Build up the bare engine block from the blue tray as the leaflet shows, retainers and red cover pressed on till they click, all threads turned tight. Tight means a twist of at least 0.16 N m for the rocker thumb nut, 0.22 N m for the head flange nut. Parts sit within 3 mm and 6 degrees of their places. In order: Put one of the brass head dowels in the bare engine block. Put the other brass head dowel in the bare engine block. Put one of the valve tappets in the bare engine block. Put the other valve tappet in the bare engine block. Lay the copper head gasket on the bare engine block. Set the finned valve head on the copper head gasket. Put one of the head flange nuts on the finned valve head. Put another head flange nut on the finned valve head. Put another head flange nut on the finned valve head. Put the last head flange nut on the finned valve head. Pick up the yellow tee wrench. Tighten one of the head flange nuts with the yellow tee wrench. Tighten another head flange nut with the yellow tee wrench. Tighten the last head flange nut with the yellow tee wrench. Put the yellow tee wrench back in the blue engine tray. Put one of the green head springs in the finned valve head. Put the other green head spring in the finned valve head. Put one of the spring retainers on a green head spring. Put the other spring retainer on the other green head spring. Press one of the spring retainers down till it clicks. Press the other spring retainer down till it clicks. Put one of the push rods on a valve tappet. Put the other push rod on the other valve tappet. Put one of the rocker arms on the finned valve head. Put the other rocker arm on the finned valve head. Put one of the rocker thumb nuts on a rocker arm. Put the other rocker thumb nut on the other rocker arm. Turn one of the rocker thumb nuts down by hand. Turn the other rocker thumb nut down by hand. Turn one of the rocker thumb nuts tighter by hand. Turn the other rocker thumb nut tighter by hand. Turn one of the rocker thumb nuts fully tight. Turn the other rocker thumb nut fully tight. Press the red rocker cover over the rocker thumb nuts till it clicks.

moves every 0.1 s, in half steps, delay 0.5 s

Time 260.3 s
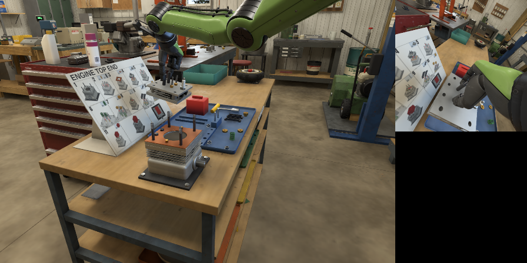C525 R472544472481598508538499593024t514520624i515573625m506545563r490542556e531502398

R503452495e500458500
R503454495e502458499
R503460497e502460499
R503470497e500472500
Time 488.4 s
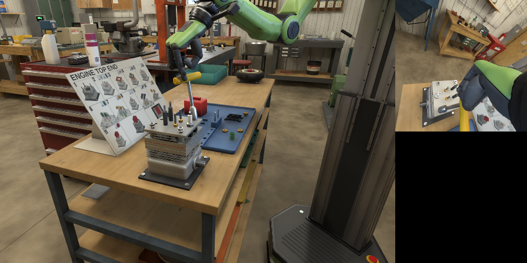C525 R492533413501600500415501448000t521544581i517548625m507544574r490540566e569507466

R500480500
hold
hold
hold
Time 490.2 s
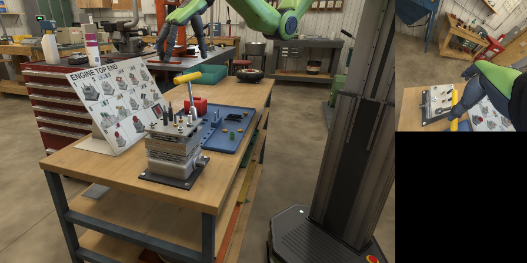C525 R493520412501600500415501448096t515489623i521602625m504602626r487600623e566504464

R506518513544438499500t500512500i500491499m500488500r500488500
R507518517549426497500t500512500i500489500m500488500r500488500
R507512517549420495500t500513500i500488500m500488500r500488500
R507508515544416494500t500511500i500488500m500488500r500488500
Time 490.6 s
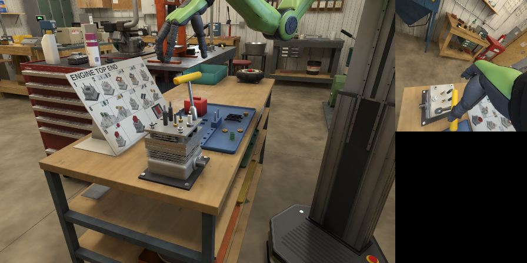C525 R493521413500600502416501446094t515491624i521599626m504603625r488602621e566504464

R507504515539414492500t500509500i500488500m500488500r500488500
R508500512537412490500t500509500i500489500m500488500r500488500
R505498509534412487500t500508500i500495500m500495500r500495500
R506496504529410485500t500503500i500496500m500495500r500496500
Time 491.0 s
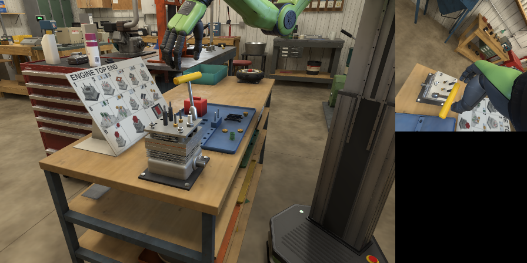C525 R494524417492594534451526417057t515512625i521583625m504584625r488584622e562498460

R506494504524410482500m500499500
R505494503518426484500t501505498i500495499m500497499
R502494499511448488500t500502500i500499500m500499500
R502504499506470492500i500501500
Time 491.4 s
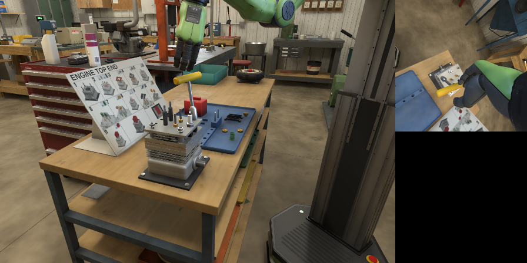C525 R495525420470583548509552415030t515524625i521568626m504569625r488568622e559492456

R502516499
R502526499
R500530500500500500500
R500532500
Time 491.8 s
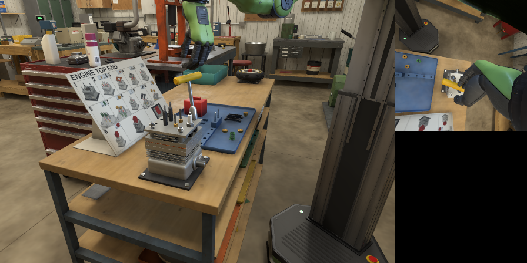C525 R495524421455580539555560442024t515527624i521565625m504566625r488566622e557487453

R500530500
R500524500
R500516500
R500508500
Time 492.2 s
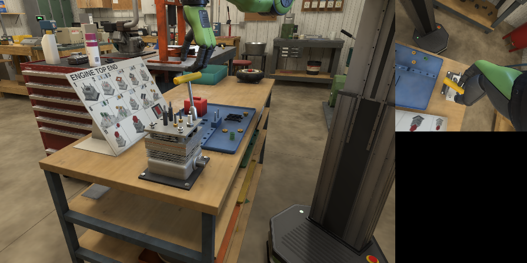C525 R495527421453581535564559451023t515528625i521566625m504566625r488566622e556486453

R500506500
R500504500
R500504500
R500504500
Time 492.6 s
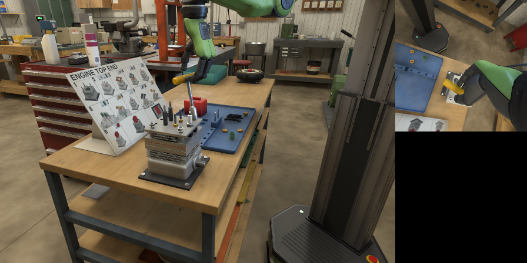C525 R495533421453581535565559452023t515528625i521566625m504566625r488566622e557487453

R502506499
R502506499
hold
R500500500
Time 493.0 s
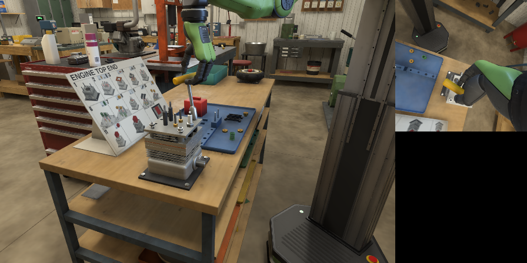C525 R495534421453581535565559451023t515528625i521566625m504566625r488566622e557488453

hold
Rt500502500i500498500m500498500r500498500
Rt500505500i500495500m500495500r500495500
Rt500503500i500497500m500498500
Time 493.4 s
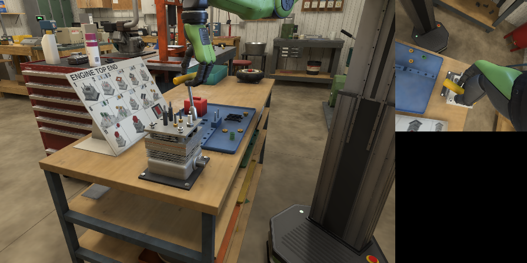C525 R495535421453581535565559451023t515528625i521566625m504566625r488566622e557488453

Rt500505498i500498499m500499499r500495500
Rt501509497i500496499m500498499
Rt501512496i500494498m500497498r500498499
Rm500497499r500497499
Rt500510497
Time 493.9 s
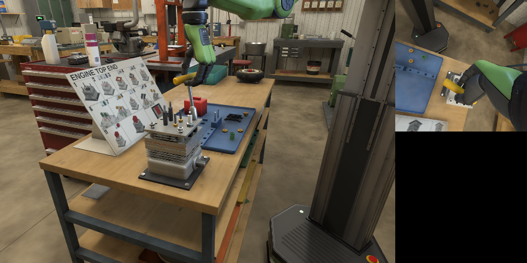C525 R495535421453581535565559451018t515530625i521563626m504563626r488562622e557488453

Rr500498499
R503498497r501497499
R510498493498498501500
R515498489
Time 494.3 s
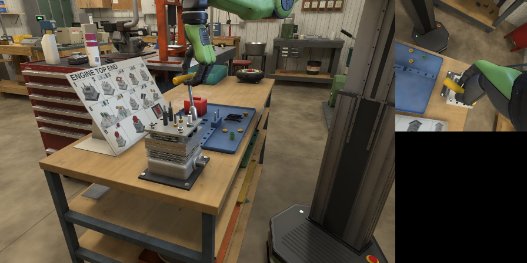C525 R495535421453581535565559451016t516532624i521563625m504563625r487561622e557488453

R517498488497498499500
R517498488499498498500
R513498489499498498500
R508500493
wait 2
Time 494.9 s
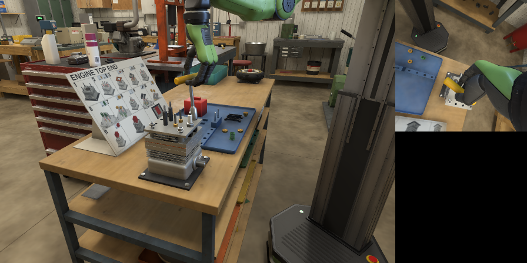C525 R497535419452581534565558452016t516532624i521563625m504563625r488561622e558489453

R499500503
R497500505t500514496i499490497m500496499
Rt500518494i499488496m501495498r500497499
R500500500500504500500
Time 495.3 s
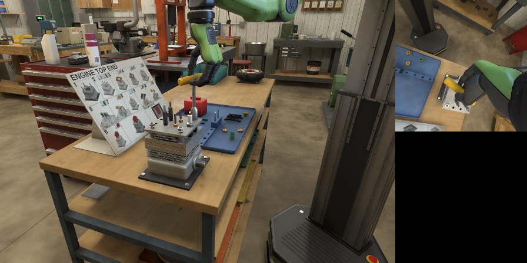C525 R499535417453582533566557452015t516533624i521563625m504563625r488560622e560490452

R499500498500520500500t500518494i500487496m500495498
R499500496502538499500m500495498
R496500493502562499500
R493500492502580499500
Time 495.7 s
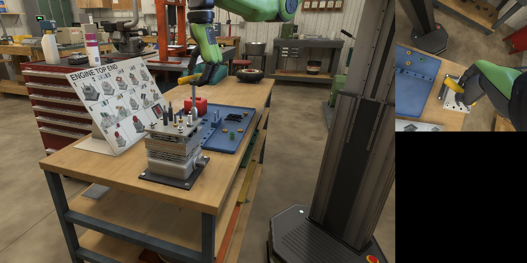C525 R499535418453582533566558452015t516533624i521563625m504562625r488560621e560490452

R493500492502588499500
R496500493502592499500
R496500495502592499500
R494500496503592501500
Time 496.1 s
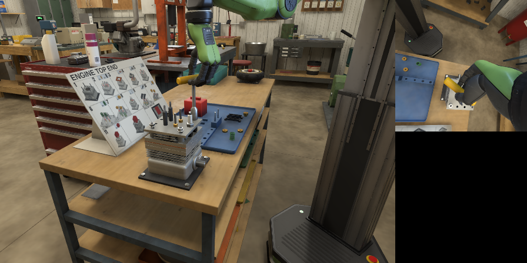C525 R499535418464582545551558436015t515533624i521563625m504562625r488559621e558487451

R492500496503592501500
R493500498501590502500
R494500500501576502500
R496500499501554502500
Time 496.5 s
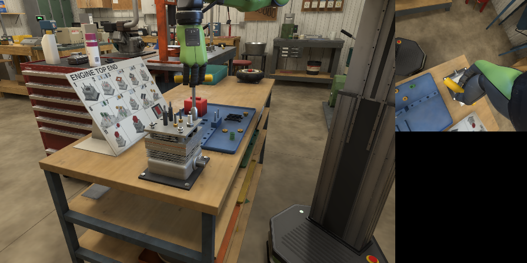C525 R499535417500581559501559419015t515533624i521563625m504562625r488559621e553478450

R499500498500530500500
hold
hold
R500500500
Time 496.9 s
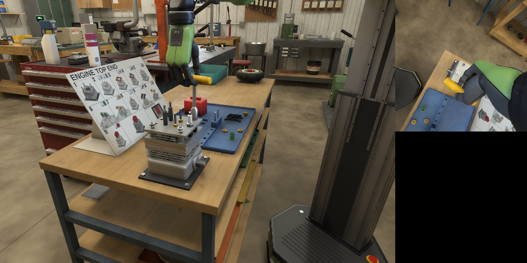C525 R499535416535580549453560435015t515532624i521562625m504562625r488559621e550474451

hold
R500500500500508500500
R499500503500546500500
R497500503501580502500
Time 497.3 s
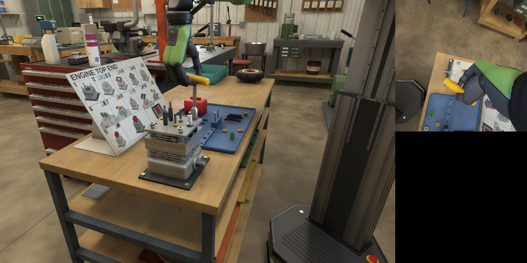C525 R499535416541580544445560442015t515532624i521562625m504562625r488559621e550473452

R497500503501562502500
R499500503500524500500
hold
hold
R501500502500546500500
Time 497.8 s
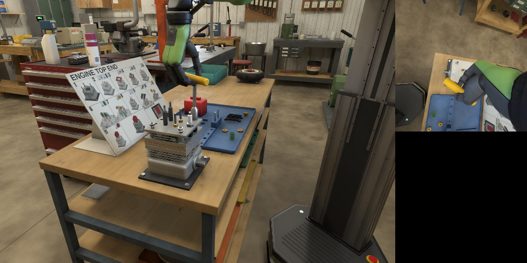C525 R499535416547580538437560450015t515532624i521562625m504562625r488559621e550474452

R499500504501586502500
R499500504501566502500t503519494i499490497m500496499
R501500502500526500500
Rt504518494i499493497m500497499
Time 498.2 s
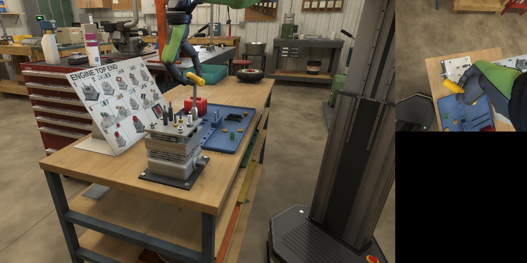C525 R498535416555580524426560469015t514532624i521562625m504562625r488560621e550477454

Rt505517495i499494498
R502500499500504500500t505515496i500495498r500496498
R503500503500528500500m500498499
R504502505500548500500i500495498
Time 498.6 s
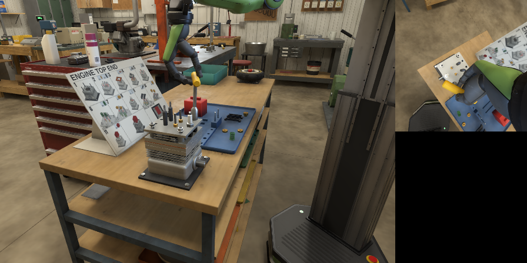C525 R498535416559581501419559500015t513531624i521560625m504562625r488562622e551482456

R503502503500538500500i500496499r500497499
Ri500497499m500497499
Rt506516495m500496499
hold
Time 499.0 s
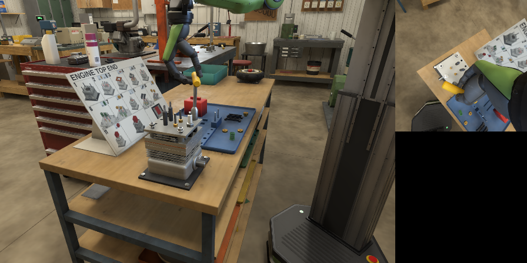C525 R498535416559581499419559505015t513531624i521560625m504562625r487562621e552483457

R503502501500508500500t506515495
R504502505500530500500
R504502507500548500500t507516495r501494498
R506504504500538500500t507518495i499497499m500495498
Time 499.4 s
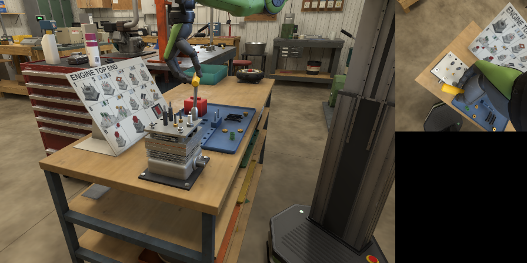C525 R498535416557581486422558521015t513531624i521559624m504563625r487565622e552485458

Rt508519494i499497499
R504504501m500494497
Rr500493497
R504504501501500497500t508518495i500499500m500494498r500496498
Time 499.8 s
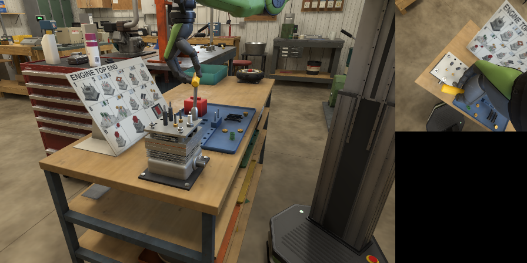C525 R498535416555581482424558528015t513531624i521559624m504563626r487566622e553486458

R504504499501484497500t508516495m500495498
R502504499501468497500t508514496i501500500r500495498
R502504499501464497500t507513496m500495498
R501504497501470497500t506512497i500499500r500497499
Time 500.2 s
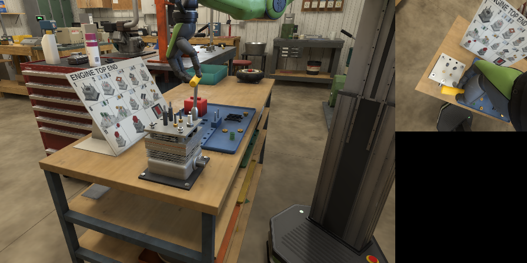C525 R498535416551582473428558539014t513531624i520558624m504564625r488567622e554488459

R502504499500482500500t504511497
R501504502500492500500t502510497i499497499
Ri499495498r500503502
hold
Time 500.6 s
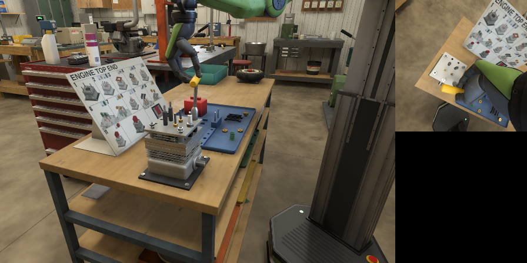C525 R498535416554581479425558531015t515532624i521560624m504564625r488567621e553486458

R500504500t502513496i500494498m500495498r500501501
Rt503524491i500488497m501492497r500497499
Rt504535483i499482493m501488495r500495499
Ri499482493
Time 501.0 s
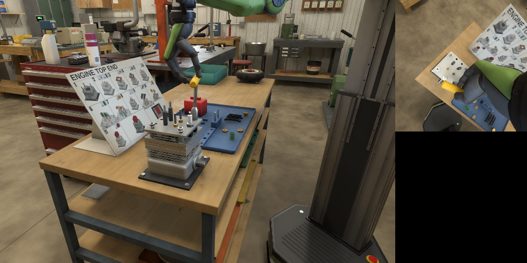C525 R498535416557581488421558519015t518533624i521562625m504563625r488564620e552485457

R501504502500504500500t503533485
R501504504500528500500t503531485i500483493r500497499
R502506508500548500500t503529487i500484494
R502506508500538500500t504527489i500488496m500490496r500497499
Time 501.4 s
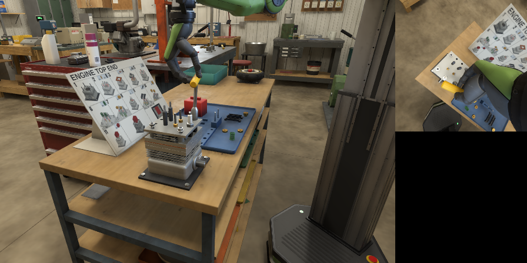C525 R498534416557581488421559520013t517534624i521561625m504563625r488564621e552485457

Rt505526489i500492497r500496499
Rt506524491i499495498m500491497r500496499
Rt506522492i499497499m500492497
R503504501501504497500t506521493i500498499m500493497r500496499
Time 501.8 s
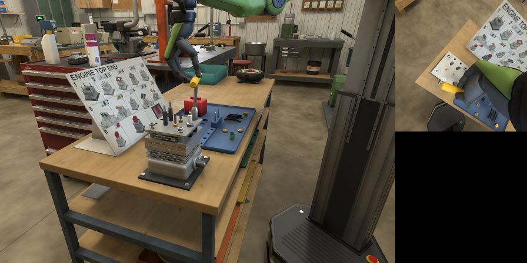C525 R498534416555581480424558529013t515533624i520559624m504563625r488565621e553486458

R503504503501518497500t506520493
R503504503500528500500t507520493
R503506503500522500500t507523492i500497499m500491497
Rt508526490i499495499m500490496
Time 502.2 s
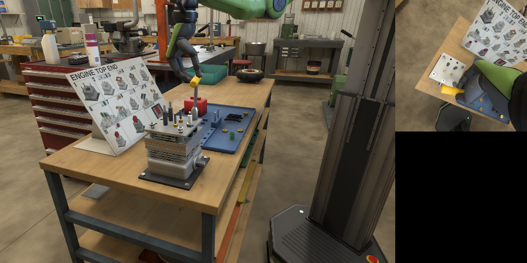C525 R498534416552582474427558538013t513532624i521557624m504563625r488567621e554488459

Rt508528489m500489496r500493498
hold
R503508503t507520493i500498499m500491497r500494498
Rt502507499i500499500m500497499r500498500
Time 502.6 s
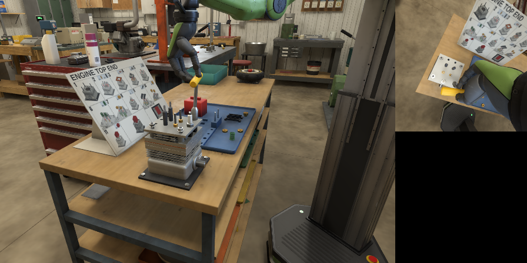C525 R498534416548582468432558546013t513532624i521557623m504564625r488569622e554489459

Rt500499500i500501500m500501500r500501500
Rt500498500i500502500m500502500r500502500
Rt501497500i500504500m500503500r500503500
Ri500504500m500503499r500503500
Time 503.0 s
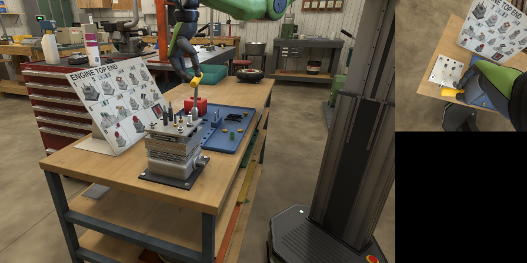C525 R498534416548582467433558547012t513533624i520555624m504564626r488570621e554489459

Rr500502500
Rt501500499i500502500m501500500r500501500
R500500500500498500500i500501500m500499500r500497500
R499500498500486500500i500499500r500495500
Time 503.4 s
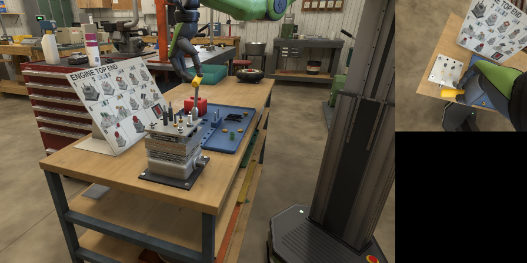C525 R498535416548582467434558547017t512529624i520557623m504566626r488572622e554489459

R499498496500470500500i500499500r500494500
R497498497500460500500r500495500
R499500496499456498500r500496500
R499500496499456498500r500499500
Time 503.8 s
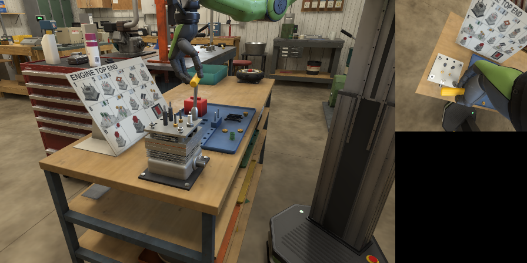C525 R498535416548581468434558547022t513528624i520561624m504568625r488574622e555490460

R499498496500462500500
R499500498500478500500
hold
hold
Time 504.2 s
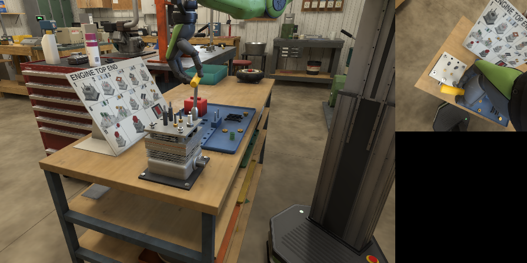C525 R498535416554581479425558531021t513528623i520560624m504567625r488568622e553487459

hold
Rt502503501i501501502m500495500r500495500
hold
Rt501503501m500495500r500495500
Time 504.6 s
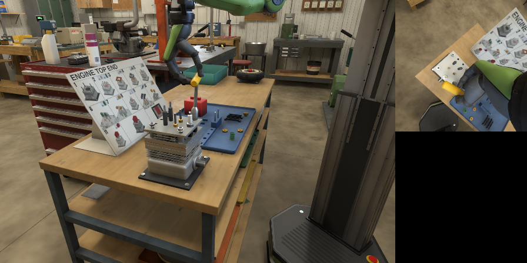C525 R498535416558581492420559514021t513528623i520560624m504567625r488567622e552484457

Rt501503499i500499499m500501500r500495500
Rt501509497i499496498m500500499
Rt502515495i499493497m501498498r500497499
Rt501515495i500493498r500496498
Rt501515496i500492498m500497500
Rm500497500
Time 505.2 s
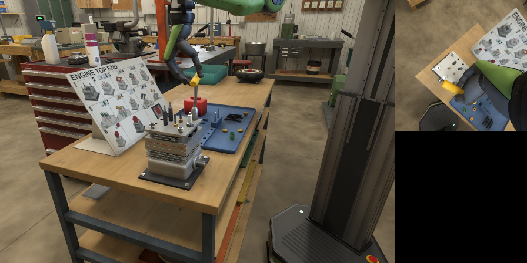C525 R498535416558581492420559514018t515529625i521562626m504562625r488563622e552484457

Rr500497499
Rt501515495
hold
hold
hold
